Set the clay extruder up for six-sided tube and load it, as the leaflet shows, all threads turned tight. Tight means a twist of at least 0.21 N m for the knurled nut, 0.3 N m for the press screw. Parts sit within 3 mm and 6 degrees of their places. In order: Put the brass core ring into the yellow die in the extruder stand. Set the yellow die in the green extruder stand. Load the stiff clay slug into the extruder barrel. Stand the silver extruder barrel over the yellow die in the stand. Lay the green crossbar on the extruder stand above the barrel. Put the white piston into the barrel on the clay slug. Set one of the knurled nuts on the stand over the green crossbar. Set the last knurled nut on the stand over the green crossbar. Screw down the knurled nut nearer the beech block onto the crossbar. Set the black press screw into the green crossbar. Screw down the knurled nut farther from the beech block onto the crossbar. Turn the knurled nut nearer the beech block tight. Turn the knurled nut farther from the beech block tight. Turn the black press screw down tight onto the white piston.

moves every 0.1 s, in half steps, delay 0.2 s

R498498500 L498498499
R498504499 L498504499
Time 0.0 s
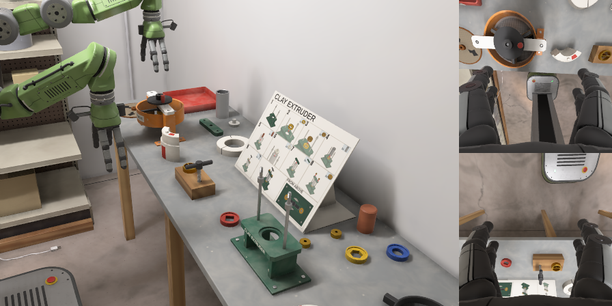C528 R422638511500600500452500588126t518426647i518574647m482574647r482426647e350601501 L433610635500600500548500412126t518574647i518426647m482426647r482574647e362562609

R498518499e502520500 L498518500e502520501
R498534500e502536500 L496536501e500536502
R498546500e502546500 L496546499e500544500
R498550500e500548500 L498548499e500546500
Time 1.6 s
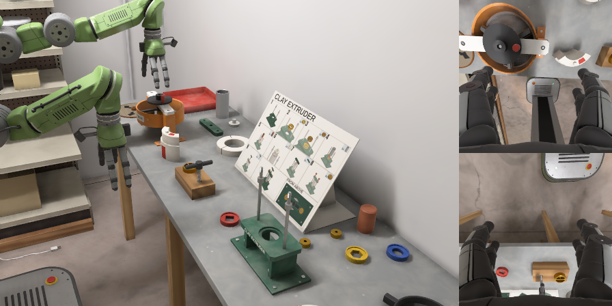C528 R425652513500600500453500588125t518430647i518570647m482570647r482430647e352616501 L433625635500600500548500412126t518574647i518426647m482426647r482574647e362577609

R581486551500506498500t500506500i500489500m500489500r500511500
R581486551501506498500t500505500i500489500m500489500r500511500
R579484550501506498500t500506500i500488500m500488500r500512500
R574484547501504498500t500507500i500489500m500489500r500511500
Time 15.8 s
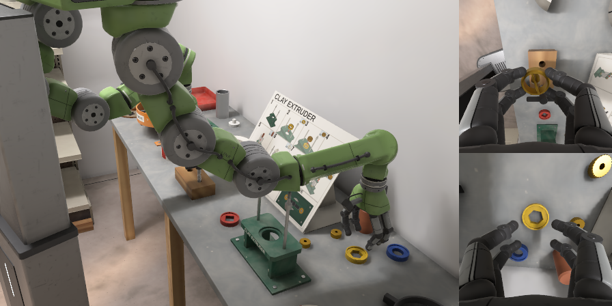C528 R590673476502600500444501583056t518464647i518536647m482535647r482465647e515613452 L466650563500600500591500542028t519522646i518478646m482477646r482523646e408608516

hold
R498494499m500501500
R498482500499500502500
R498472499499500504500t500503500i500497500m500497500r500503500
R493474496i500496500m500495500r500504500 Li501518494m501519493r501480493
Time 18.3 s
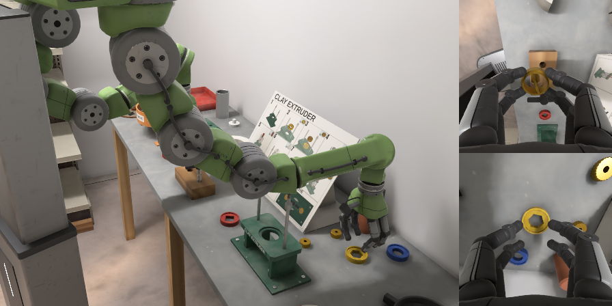C528 R589675475503600500444501583036t518475647i518527647m482527647r482473647e514614451 L465650563500600500591500542028t519522646i518478646m482477646r482523646e408608516

R499484502t500506500i500495500m500495500r500505500 Li501518494m501519493r501480493
Rt500506500i500495500m500495500r500505500 Li501518494m501519493r501480493
Rt500506500i500495500m500495500r500505500 Li501518494m501519493r501480493
Rt500506500i500495500m500495500r500505500 Li501518494m501519493r501480493
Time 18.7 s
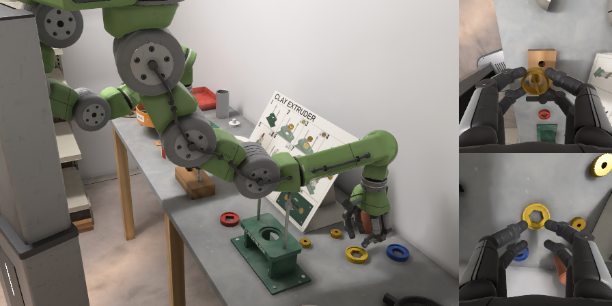C528 R591673476503600500444501583023t518482647i518521647m482521647r482479647e515614452 L466650563499600500591500542028t519522646i518478646m482477646r482523646e408608516

R498500500t500506500i500495500m500495500r500505500 Li501518494m501519493r501480493
Rt500506500i500495500m500495500r500505500 Li501518494m501519493r501480493
Rt500506500i500495500m500495500r500506500 Li501518494m501519493r501480493
R498496499t500506500i500495500m500495500r500506500 Li501518494m501519493r501480493
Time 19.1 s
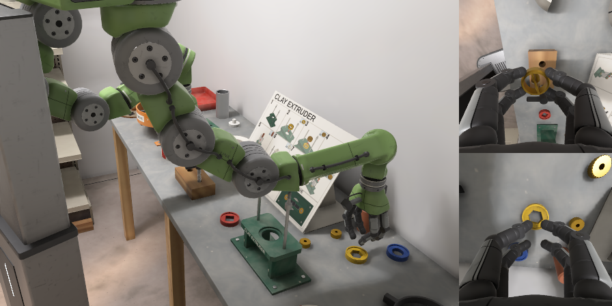C528 R590673476503600500444501583010t518490647i518515647m482515647r482485647e515613452 L466650563500600500591500542028t519522646i518478646m482477646r482523646e408608516

Rt500497500i500499500m500499500r500501500 Li501518494m501519493r501480493
R498498499t500488500i500506500m500506500r500494500 Li501518494m501519493r501480493
Rt500482500i500512500m500512500r500487500 Li501518494m501519493r501480493
Rt500481500i500516500m500516500r500483500 Li501518494m501519493r501480493
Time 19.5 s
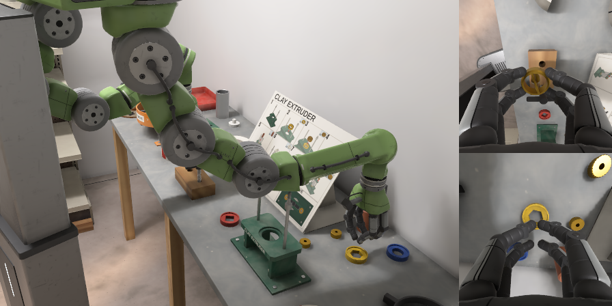C528 R590673476503600500444501583003t518493647i518511647m482511647r482489647e515613452 L466650563500600500591500542028t519522646i518478646m482477646r482523646e408608516

Rt500482500i500518500m500518500r500481500 Li501518494m501519493r501480493
Rt500482500i500519500m500519500r500481500 Li502518494m501519493r501480493
Rt500487500i500515500m500515500r500485500 Li502518494m502519493r502480493
Li502518494m502519493r502480493
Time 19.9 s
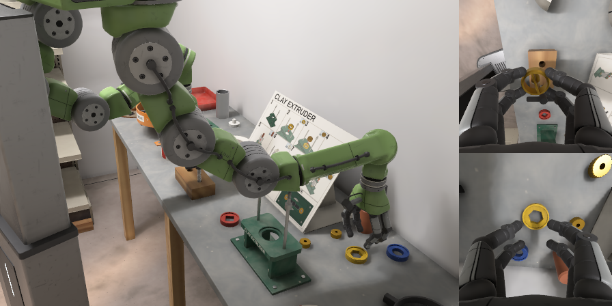C528 R590673476503600500444501583043t518469647i518529647m482529647r482471647e515613452 L466650563500600500591500542028t519522646i518478646m482477646r482523646e408608516

Li502518494m502519493r502480493
Li502518494m502519493r502480493
Li502518494m502519493r502480493
R498486500500500502500 Li502518494m502519493r502480493
R498472499499500504500t500502500i500498500m500498500r500502500 Li502518494m502519493r502480493
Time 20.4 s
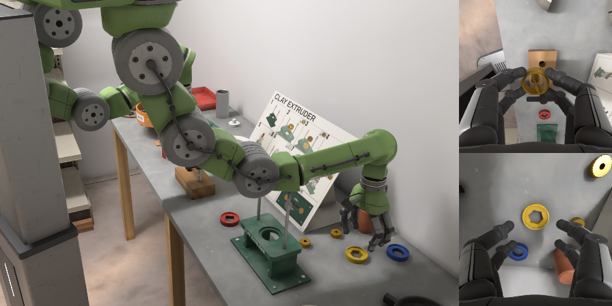C528 R590673476503600500444501583065t518460647i518541647m482541647r482459647e515613452 L466650563500600500591500542028t519522646i518478646m482477646r482523646e408608516

R495472495499500504500i500497500m500497500r500503500 Li502518494m502519493r502480493
R490482494t500506499i500491499m500491499r500509499 Li502518494m502519493r502480492
R485500491t500502500i500497500m500497500r500503500 Li502518494m502519493r502480492
R483516490t500506499i500493499m500493499r500507499 Li502518494m502519493r502480493
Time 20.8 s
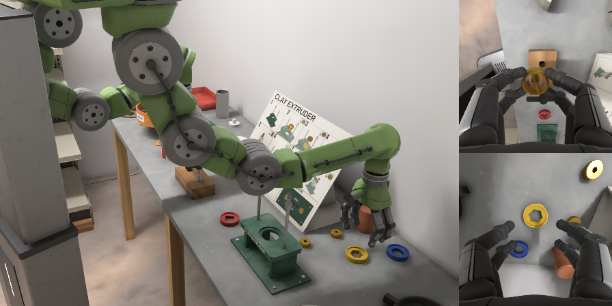C528 R590669475500600500444500583063t518461647i518540647m482540647r482460647e516612452 L466650563500600500591500542028t519522646i518478646m482477646r482523646e408608516

R488516493t500499500i500502500m500502500r500498500 Li502518494m502520493r502480493
Li502518494m502520493r502480493
Li502518494m502519493r502480493
Li502518494m502519493r502480493
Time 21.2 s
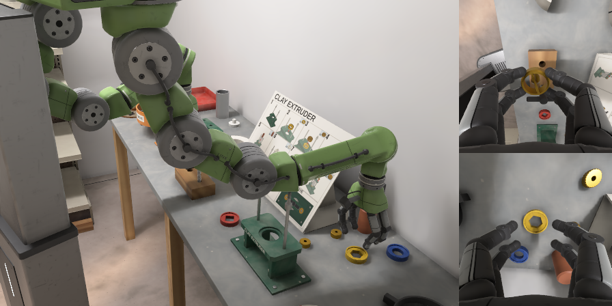C528 R588671474500600500444500583052t518466646i518534646m482534646r482466646e514614451 L466650563500600500591500542028t519522646i518478646m482477646r482523646e408608516

Li502518494m502519493r502480493
R496512501 Li502518494m502520493r502480493
R496530501 Li502518494m502520493r502480493
R498546500 Li502518494m502520493r502480493
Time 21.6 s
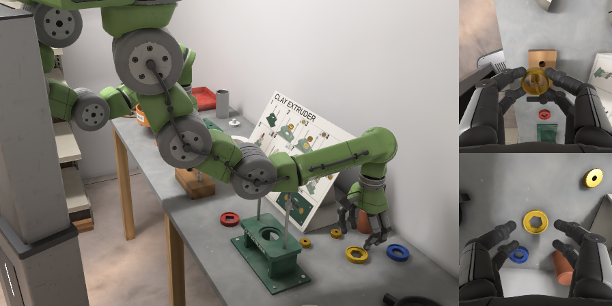C528 R588671474500600500444500583058t518463647i518537646m482537646r482463646e514614451 L466650563500600500591500542028t519521646i518478646m482477646r482523646e408608516

R498554499t500502500i500498500m500499500r500502500 Li502518494m502519493r502480493
R490560494t500505500i500495500m500495500r500505500 Li502518494m502519493r502480493
R503502497500500500500 Li502518494m502520493r502480493
Rt500505500i500495500m500495500r500505500 Li502518494m502520493r502480493
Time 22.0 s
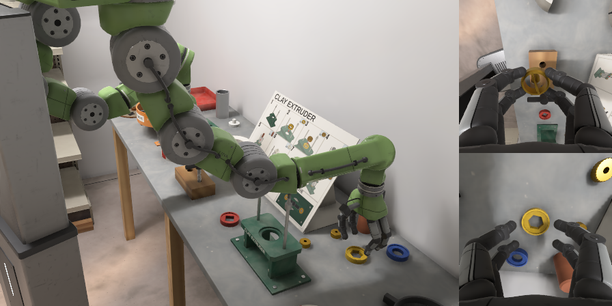C528 R589676475502600500444501583056t518464647i518536646m482536646r482464647e515614451 L465650563500600500591500542028t519521646i518478646m482477646r482523646e408608516

Rt500505500i500495500m500495500r500505500 Li502518494m502520493r502480493
Rt500505500i500495500m500495500r500505500 L503496497i502518494m502519493r502480493
Rt500505500i500495500r500505500 Li502518494m502519493r502480493
Rt500505500i500495500m500496500r500505500 Li502518494m502520493r502480493
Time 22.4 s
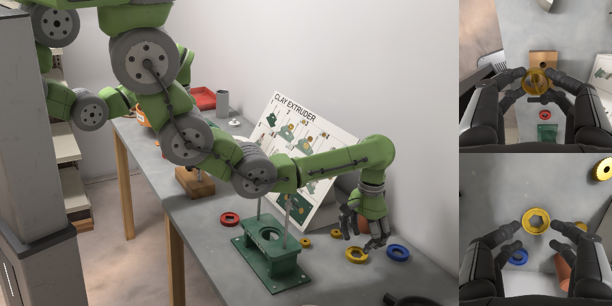C528 R589676475503600500444501583044t518470647i518530646m482530646r482470647e515614452 L465650563500600500591500542028t519522646i518478646m482477646r482523646e408608516

Rt500505500i500495500m500496500r500505500 Li502518494m502520493r502480493
Rt500505500i500495500m500496500r500505500 Li502518494m502520493r502480493
Rt500505500i500495500m500496500r500505500 Li502518494m502519493r502480493
Rt500505500i500495500m500496500r500505500 Li502518494m502519493r502480493
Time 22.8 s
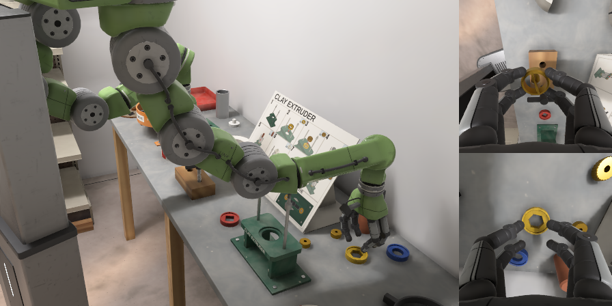C528 R589676475502600500444501583032t518476647i518524646m482526646r482475647e515614452 L465650563500600500591500542028t519522646i518478646m482477646r482523646e408608516

Rt500505500i500495500m500496500r500505500 Li502518494m502520493r502480493
Rt500505500i500495500m500496500r500505500 Li502518494m502520493r502480493
Rt500505500i500495500m500496500r500505500 Li502518494m502520493r502480493
Rt500505500i500495500m500496500r500505500 Li502518494m502520493r502480493
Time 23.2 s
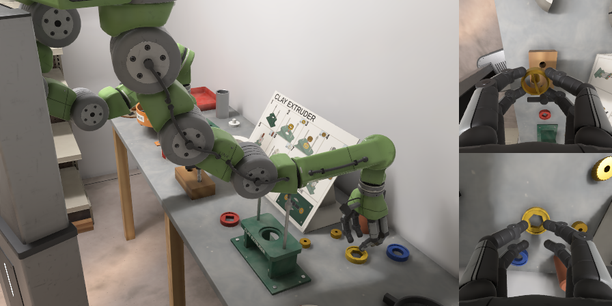C528 R589676475502600500444501583020t518483647i518519646m482521646r482481647e515614452 L465650563500600500591500542028t519522646i518478646m482477646r482523646e408608516

Rt500505500i500495500m500496500r500505500 Li502518494m502520493r502480493
Rt500505500i500495500m500496500r500505500 Li502518494m502520493r502480493
Rt500505500i500495500m500496500r500505500 Lt499488496i502518494m502520493r502480493
Rt500505500i500495500m500496500r500505500 Li502518494m502520493r502480493
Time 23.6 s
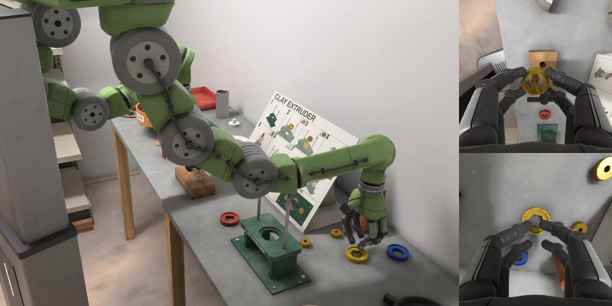C528 R589676475502600500444501583008t518489647i518513647m482517646r482487647e515614451 L465650563500600500591500542028t519522646i518478646m482477646r482523646e408608516

Rt500491500i500507500m500503500r500494500 Li502518494m502520493r502480493
Rt500484500i500514500m500509500r500487500 Li502518494m502520493r502480493
Rt500479500i500519500m500515500r500481500 Li502518494m502520493r502480493
Rt500481500i500520500m500518500r500480500 Li502518494m502520493r502480493
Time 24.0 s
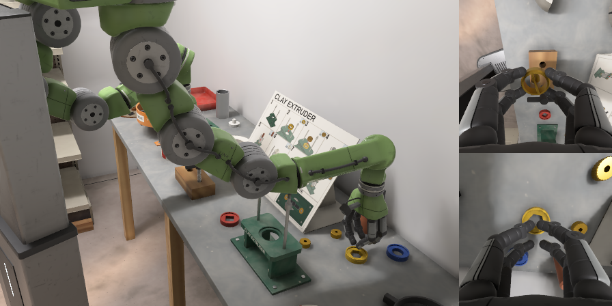C528 R589676475502600500444501583008t518488647i518512647m482515646r482488647e515614451 L465650563500600500591500542028t519522646i518478646m482477646r482523646e408608516

Rt500482500i500519500m500519500r500480500 Li502518494m502520493r502480493
Rt500487500i500515500m500515500r500485500 Li502518494m502520493r502480493
Ri500509500m500509500 Li502518494m502520493r502480493
Li502518494m502520493r502480493
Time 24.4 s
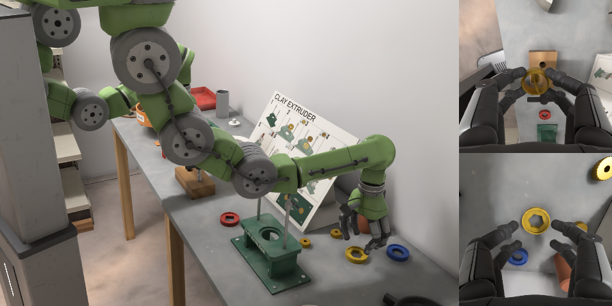C528 R589676475502600500444501583055t518464647i518535647m482535646r482465647e515614451 L465650563500600500591500542028t519522646i518478646m482477646r482523646e408608516

Li502518494m502520493r502480493
Li502518494m502520493r502480493
R499492496500500502500 Li502518494m502520493r502480493
R499472496499500504500 Li502518494m502520493r502481493
R499466496499500504500t500501500i500499500m500499500r500501500 Li502518494m502520493r502481493
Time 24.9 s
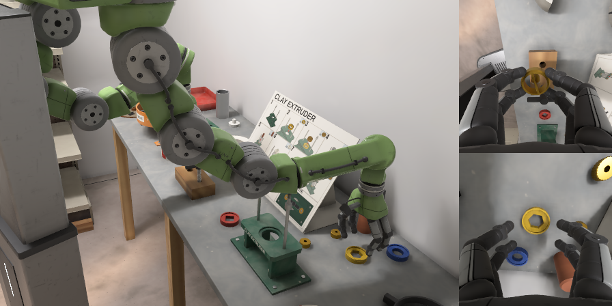C528 R589676475502600500444501583065t518459647i518541647m482541646r482459647e515614451 L465650563500600500591500542028t519522646i518478646m482477646r482523646e408608516

R488482493t500505499i500493499m500493499r500507499 Li502518494m502520493r502481493
R483496492t500502500i500498500m500498500r500502500 Li502518494m502520493r502480493
R489500497t500504500i500495500m500495500r500505500 Li502518494m502520493r502480493
Rt500501500i500500501m500500501r500500501 Li502518494m502520493r502481493
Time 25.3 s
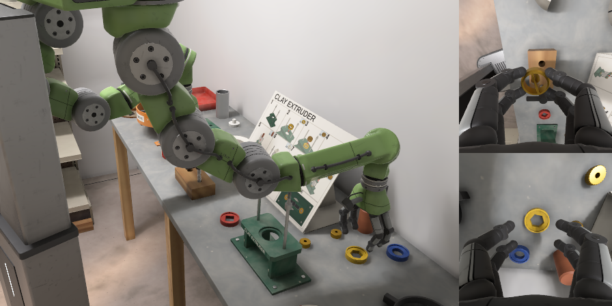C528 R588672473500600500444500583060t518462646i518538646m482538646r482462646e515613451 L466650563499600500591500542028t519522646i518478646m482477646r482523646e408608516

R498500500 Li502518494m502520493r502481493
Ri500501500r500499500 Li502518494m502520493r502481493
Li502518494m502520493r502481493
Li502518494m502520493r502481493
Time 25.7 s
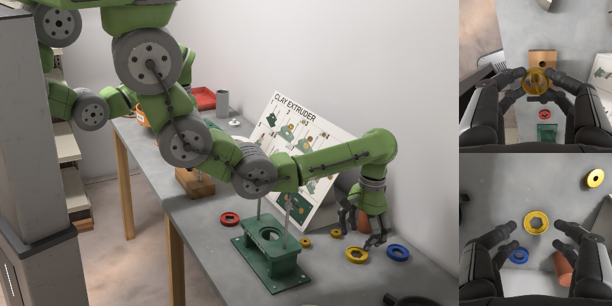C528 R588672473500600500444500583057t518464646i518537647m482537647r482463647e514614451 L466650563500600500591500542028t519522646i518478646m482477646r482523646e408608516

R498498499 Li502518494m502520493r502481493
Li502518494m502520493r502481493
Li502518494m502520493r502481493
R500500500 Li502518494m502520493r502481493
Li502518494m502520493r502481493
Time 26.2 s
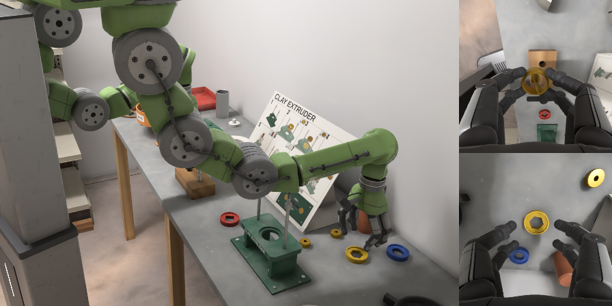C528 R588672473500600500444500583058t518464646i518537647m482537647r482463647e514614451 L466650563500600500591500542028t519522646i518478646m482477646r482523646e408608516

R498500500 Li502518494m502520493r502481493
R496514501 Li502518494m502520493r502481493
R494532501 Li502518494m502520493r502481493
R495544503 Li502518494m502520493r502481493
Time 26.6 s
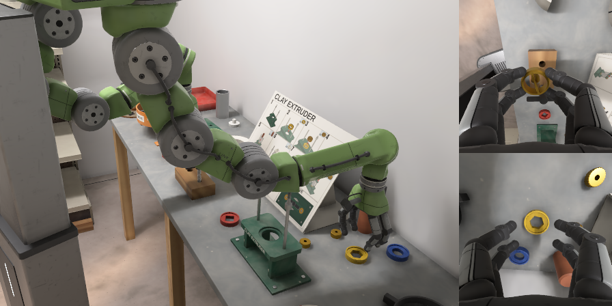C528 R588672473500600500444500583058t518464646i518537647m482537647r482463647e514613451 L466650563500600500591500542028t519522646i518478646m482477646r482523646e408608516

R492554500t500503500i500497500m500497500r500503500 Li502518494m502520493r502481493
R485560498t500505500i500495500m500495500r500505500 Li502518494m502520493r502481493
R500500500500500500500i500495500m500495500r500505500 Li502518494m502520493r502481493
R500500500t500505500i500495500m500495500r500505500 L500498500i502518494m502520493r502481493
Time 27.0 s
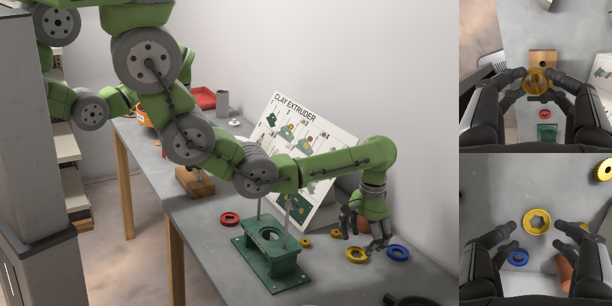C528 R590676474502600500444501583057t518464646i518537647m482537647r482463647e515614451 L465649563500600500591500542028t519522646i518478646m482477646r482523646e408608516

Rt500505500i500495500m500495500r500505500 Li502518494m502520493r502481493
Rt500505500i500495500m500494500r500505500 Li502518494m502520493r502481493
Rt500505500i500495500m500494500r500505500 Li503518494m502520493r502481493
Rt500505500i500495500m500494500r500506500 Li503518494m503520493r503481493
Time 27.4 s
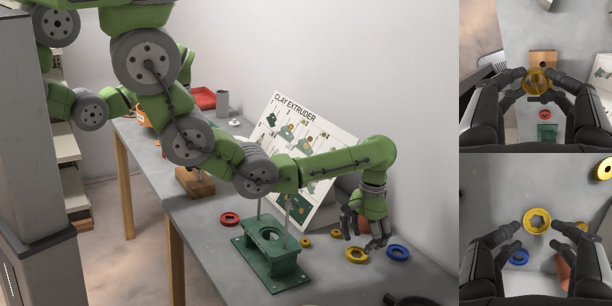C528 R590676474502600500444501583045t518470646i518531647m482531647r482469647e515614452 L465650563500600500591500542028t519522646i518478646m482477646r482523646e408608516

Rt500505500i500495500m500494500r500506500 Li503518494m503520493r503481493
Rt500505500i500495500m500494500r500506500 Li503518494m503520493r503481493
Rt500505500i500495500m500494500r500506500 Li503518494m503520493r503481493
Rt500505500i500495500m500494500r500506500 Li503518494m503520493r503481493
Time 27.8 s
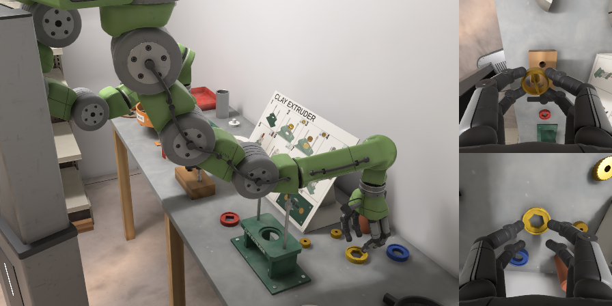C528 R590676475502600500444501583033t518477646i518525647m482524647r482475647e515614452 L465649563500600500591500542028t519522646i518478646m482477646r482523646e408608516

Rt500504500i500495500m500494500r500506500 Li503518494m503520493r503481493
Rt500504500i500495500m500494500r500506500 Li503518494m503520493r503481493
Rt500504500i500495500m500494500r500506500 Li503518494m503520493r503481493
Rt500504500i500495500m500494500r500506500 Li503518494m503520493r503481494
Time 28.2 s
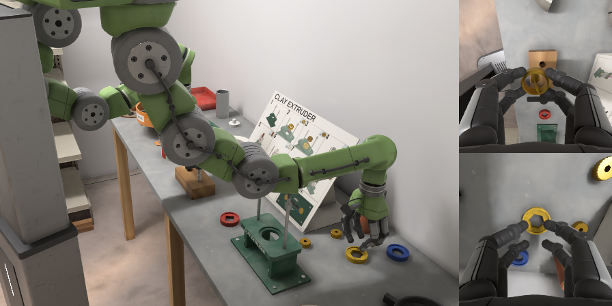C528 R590676475502600500444501583021t518483646i518520647m482517647r482482647e515614452 L465649563500600500591500542028t519522646i518478646m482477646r482523646e408608516

Rt500504501i500495500m500494500r500506500 Li503518494m503520493r503481494
Rt500504501i500494500m500494500r500506500 Li503518494m503520493r503481493
Rt500505500i500494500m500494500r500506500 Li503518494m503520493r503480493
Rt500498500i500501500m500505500r500496500 Li503518494m503520493r503480493
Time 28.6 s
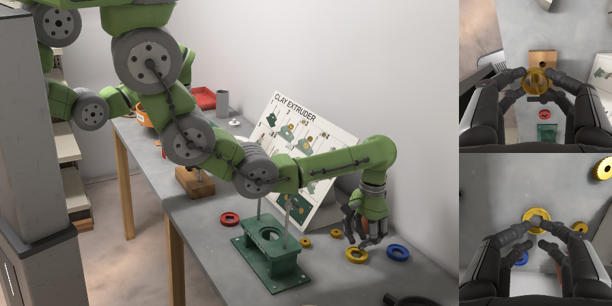C528 R590676475502600500444501583011t518487647i518514647m482510647r482489647e515614451 L465649563500600500591500542028t519522646i518478646m482477646r482523646e408608516

Rt500491499i500508499m500512499r500489499 Li503518494m503520493r503480493
Rt500485499i500515499m500517499r500483499 Li503518494m503520493r503480493
Rt500483500i500518500m500519500r500481500 Li503518494m503520493r503480493
Rt500482500i500519500m500519500r500481500 Li503518494m503520493r503480493
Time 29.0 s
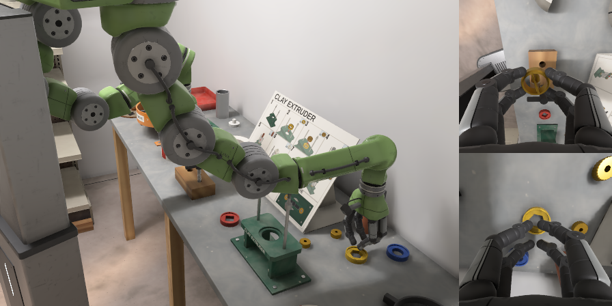C528 R590676475502600500444501583009t518487647i518512647m482511647r482489647e515614451 L465649563500600500591500542028t519522646i518478646m482477646r482523646e408608516

Rt500482500i500519500m500519500r500481500 Li503518494m503520493r503480493
Rt500488500i500513500 Li503518494m503520493r503480493
Li503518494m503520493r503480493
Li503518494m503520493r503480493
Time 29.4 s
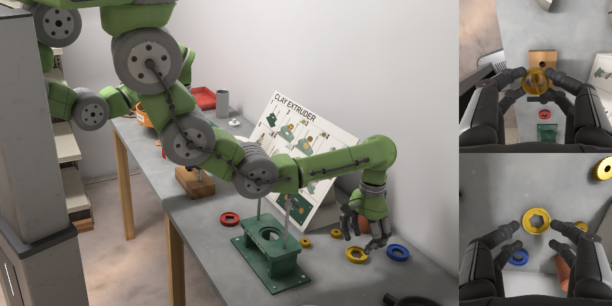C528 R590676475502600500444501583052t518465647i518533646m482533647r482467647e515614451 L465649563500600500591500542028t519522646i518478646m482477646r482523646e408608516

Li503518494m503520493r503480493
R500498498 Li503518494m503520493r503480493
R500480498500500502500 Li503518494m503520493r503480493
R500462498499500504500t500503500i500497500m500497500r500503500 Li503518494m503520493r503480493
R491470496i500496500m500496500r500504500 Li503518494m503520493r503480493
